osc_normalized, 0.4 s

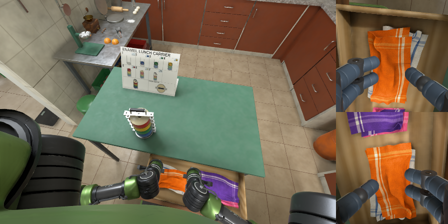R 202 -80 864, 0 0 -100, -100 0 0, 32, tips 0 -25 145, 12 24 146, -12 24 146. L 204 96 864, 0 0 -100, 100 0 0, 32, tips 0 25 145, 12 -24 147, -12 -24 147. Base. Camera 99 14 1670, 52 11 -85, 21 -98 0

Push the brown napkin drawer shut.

[0.004, -0.001, -0.001, 0.000, 0.000, 0.000, 0.49, 0.000, 0.000, 0.000, 0.000, 0.000, 0.000, 0.000, 0.000, 0.000, 0.005, 0.000, 0.000, 0.000, 0.000, 0.000, 0.48, 0.000, 0.000, 0.000, 0.000, 0.000, 0.000, 0.000, 0.000, 0.000, -0.321, 0.002, 0.000]
